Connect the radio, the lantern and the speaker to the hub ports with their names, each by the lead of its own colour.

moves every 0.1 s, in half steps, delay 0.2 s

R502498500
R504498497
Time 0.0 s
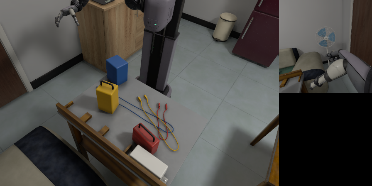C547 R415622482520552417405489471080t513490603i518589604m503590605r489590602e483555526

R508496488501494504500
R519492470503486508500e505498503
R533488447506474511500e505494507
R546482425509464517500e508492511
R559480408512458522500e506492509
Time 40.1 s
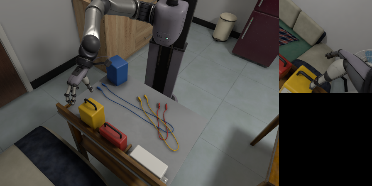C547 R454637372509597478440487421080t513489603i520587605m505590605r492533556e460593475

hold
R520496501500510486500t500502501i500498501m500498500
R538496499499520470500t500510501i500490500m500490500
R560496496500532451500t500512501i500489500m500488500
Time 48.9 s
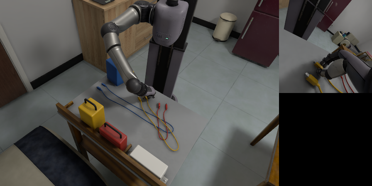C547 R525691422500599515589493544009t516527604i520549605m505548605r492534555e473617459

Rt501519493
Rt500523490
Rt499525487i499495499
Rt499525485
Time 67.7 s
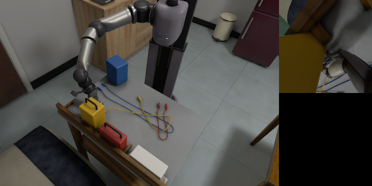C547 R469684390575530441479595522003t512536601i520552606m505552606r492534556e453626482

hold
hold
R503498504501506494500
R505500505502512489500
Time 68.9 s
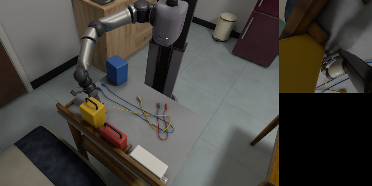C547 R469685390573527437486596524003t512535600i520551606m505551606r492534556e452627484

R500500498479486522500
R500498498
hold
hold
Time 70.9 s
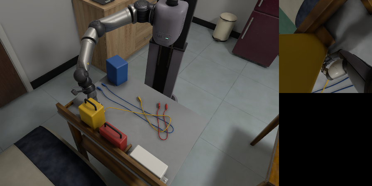C547 R468684388575527440475596513004t511535599i520552606m505551606r492534556e452627483

R497496492504502497500
R497496494
R497496494
hold
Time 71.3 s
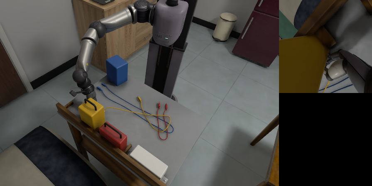C547 R467684387574528439477596516003t512536597i520553606m505551606r492534556e453627481

hold
hold
R502496500
R502498502496500503500
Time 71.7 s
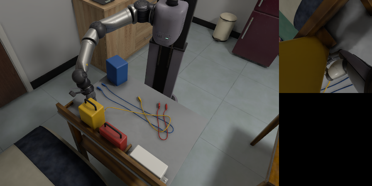C547 R467684386574528439478596516003t512536597i520553606m505551606r492534556e454627481

R503498504
hold
hold
hold
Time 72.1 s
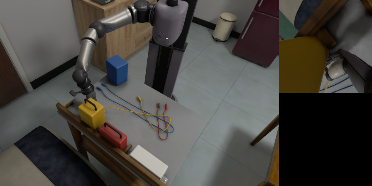C547 R467684386574528439477596515003t512536597i520553606m505551606r492534556e453627481

R508498509
R516496520
R524490530503498504500
R528478534508494511500
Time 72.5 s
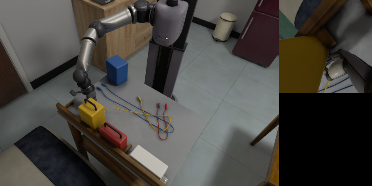C547 R467684387574528439477596515003t513536597i520553606m505551606r492534556e453627482

R528458530516490522500
R524440522524484534500
R521428515531480547500t499503498
R518428511534476557500
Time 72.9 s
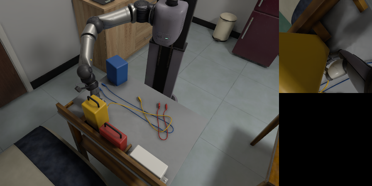C547 R471681392574536443469593520004t514536597i520555607m505551606r492534556e450623486

R516440507535474563500t499503497
R516458507536474565500t501503497i500496499
R517476505534474567500i500498500
R519486507530474568500
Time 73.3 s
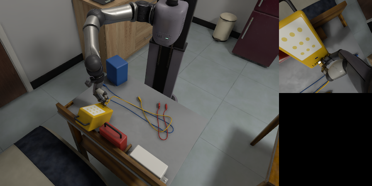C547 R474671395563568463439574529002t512536596i520551606m505551606r492534556e453611480

R519492507528472568500
R522498508524474569500
R522508508522474569500
R522520508519474572500
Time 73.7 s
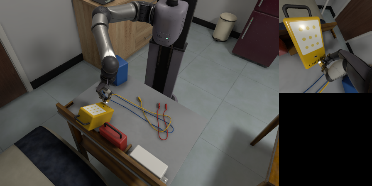C547 R475669396536592485412539527002t513536595i521552607m505551606r492534556e462603469

R522540510516474570500
R522554510512474569500e570526449
R520560511509476561500e563542454
R518558509507480552500e557544464
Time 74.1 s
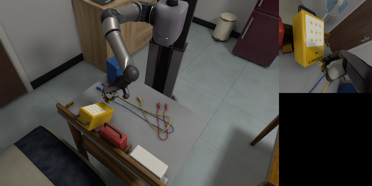C547 R477674398497600498401497515002t513536595i521552607m505551606r492534556e474600460

R511538506504488534500
hold
R504504501
hold
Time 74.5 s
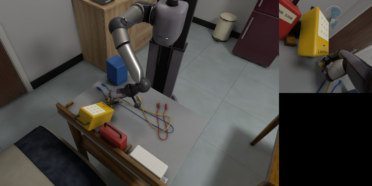C547 R479683399470595500405470504002t513536595i521552607m505551606r492534556e483607454

hold
hold
hold
R509504505490506502500
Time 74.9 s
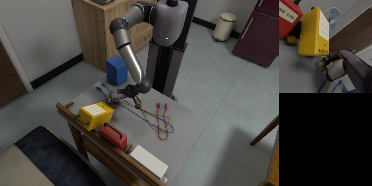C547 R479683399469595500405469504002t513536595i521552607m505551606r492534556e484608453

R517512505482514501500
R521522506476516502500
R521530504478516502500
R513534504
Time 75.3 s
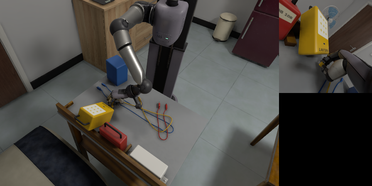C547 R480684400468595496406469510002t513536595i521552607m505551606r492534556e485608453

R507536503
R502530502
R502522502
hold
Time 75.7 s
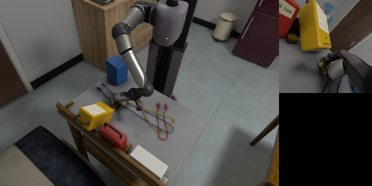C547 R482690400467594490407469518002t513536595i521552607m505551606r492534556e487613452

R502504502
Rt501503498
hold
Rt501503497
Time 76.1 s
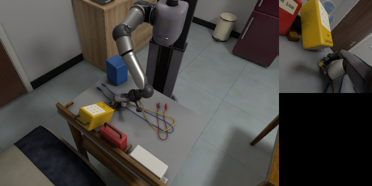C547 R482692400467594490407469518002t513537595i521552607m505551606r492534556e487614452

hold
Rt500501499i500499500m500498500
Rt500500501i500501500m500499500
Rt500498501i500502500m500502500
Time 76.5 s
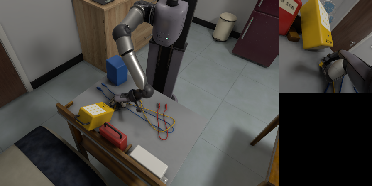C547 R482692400467594490407469518002t513537594i520552607m505551606r492534556e488614452

Rt500497501i500503500m500503500
Rt500496501i500504500m500505500
Rt499492504i499508499m500508500
Rt500490507i499506499m500508500
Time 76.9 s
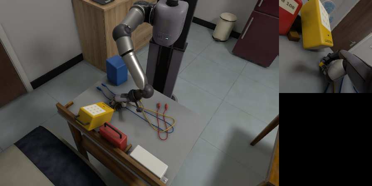C547 R483692400467594490407469518006t513535595i521554607m505552605r492534556e488615452

Rt500491507i500503499
Rt500491506i500499499m500501500
Rt501489505m500499500
Rt501487505i500499500
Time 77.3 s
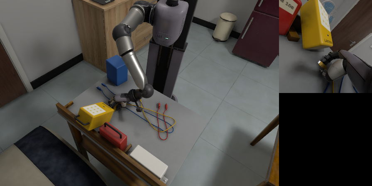C547 R482692400467594490407469518019t512529600i520560606m505561605r492534556e487614452

Rt501485504m500499500
Rt501483504
Rt501482504
Rt501481503
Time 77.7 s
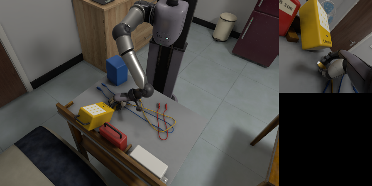C547 R482691400467594490407469518018t512528603i520559605m505559605r492534556e487614452

Rt502479503
R504506497t502478502
R504496497t502476502
R504482499t502475501
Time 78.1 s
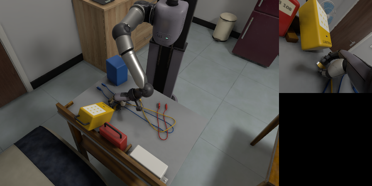C547 R482691400467594490407469518019t512527604i520559605m505559605r492534556e487614452

R506466501t501477501
R507450505
R510432510t499503500
R511428514t499515499
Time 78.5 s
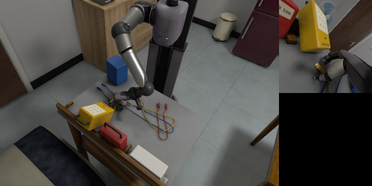C547 R483688400467594490406469518042t514504606i520559605m505559605r492534556e486612452

R511432516t499516499
R510448512
R506468509t499505499
hold
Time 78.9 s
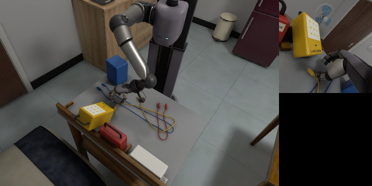C547 R484676402467594490406469518030t513517605i520559605m505559605r492534556e484604454

hold
hold
hold
Rt500494501i500508500m500503500r500500501
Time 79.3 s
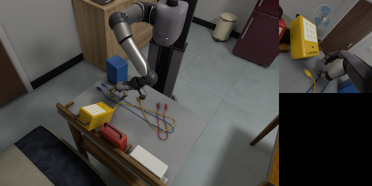C547 R485674403467594490407469518026t512520604i520559605m505559605r492534556e484601455

Rt500477501i500526498m500517500r499501513
Rt498462494i499539491m499531497r498521536
Rt501461487i498536488m498541489r497553538
Rt500471484i498526486m498534486r499574515
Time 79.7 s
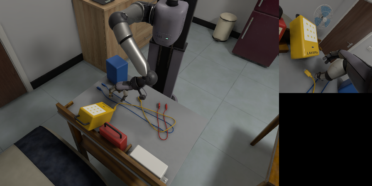C547 R485674403467594490407469518055t512505606i520576605m505570606r491533565e484601455

hold
Rt500494494
Rm500503498r500508495
Rt501499499r500503498 B500501501
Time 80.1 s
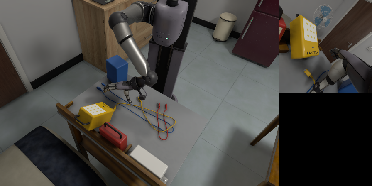C547 R485674403467594490407469518080t512470590i518609590m503609592r490606591e484601455

B502508509
B504522522
B506538537
B507550549
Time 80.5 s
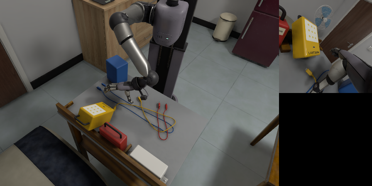C547 R487674401468594489406470516080t513469589i518610589m503611591r490611588e485601454

B508556556
B508556556
B508551551
B506540541
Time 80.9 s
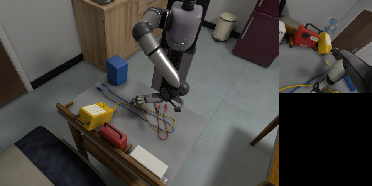C547 R525674382469594485405469503080t513469589i518610589m503611591r490611588e511601436

B504525526
B501510510
hold
hold
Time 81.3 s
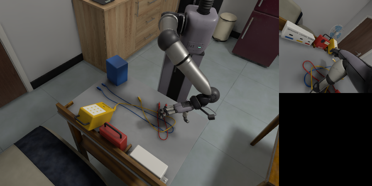C547 R553674372470594482405469493080t513469589i518610589m503611591r490611588e536601423

hold
hold
hold
hold
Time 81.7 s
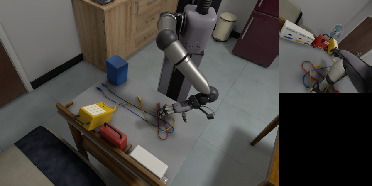C547 R551674373471594482405469493080t513469589i518610589m503611591r490611588e537601423

R466492504498508498500t500501501i500499502m500498502r500498502
R430486504494518499500t500508507i500490508m500490508r500490508
R385476506489528498500t500509508i500494505m500495504r500494505
R361472508487534496500t500507505m500498500r500495504
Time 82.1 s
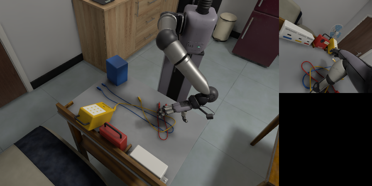C547 R549673373471594482405469495080t513470590i518609591m503609592r490610589e536601423

R348470510487536496500t500498498i500497502m500496502r500496502
R342468511487538498500t500498499i500495504m500495504r500496503
R342468511488540500500t499500500i500496503
R339468510488540500500t500503502
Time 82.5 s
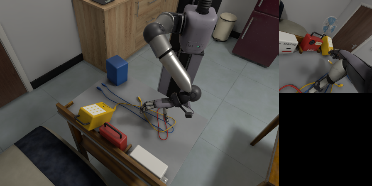C547 R525669374469593481405472516080t513475595i518602596m503603597r490602595e523597427

R341468509486540500500t500504502
R341468509486538500500t500506503i500496502m500497501
R342468511486538502500t500516506i499489504m500493502
R346468511486538502500t500501501i499500500m500499500
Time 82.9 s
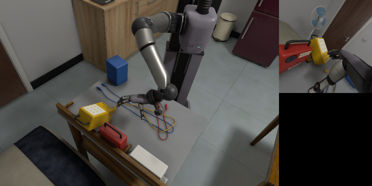C547 R498664375465592482412474539080t513479597i518599599m503600600r490600597e510595435

R362472510489534504500t500496499i500504498m500503499
R386476508490530504500m500504499
R426484507
R464490504496510503500
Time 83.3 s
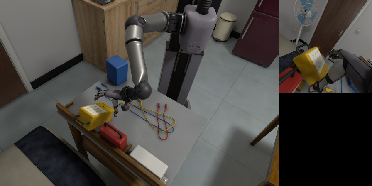C547 R472659377461591484422477559080t513482599i517597599m503598600r490600597e503597439

hold
hold
hold
R500512498
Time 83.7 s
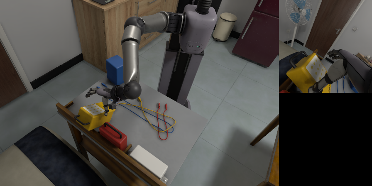C547 R465658377459590484427478564080t513480598i518598599m503599600r490600597e502598440

R493524495
R487538494
R483544493
R483546493498498500500
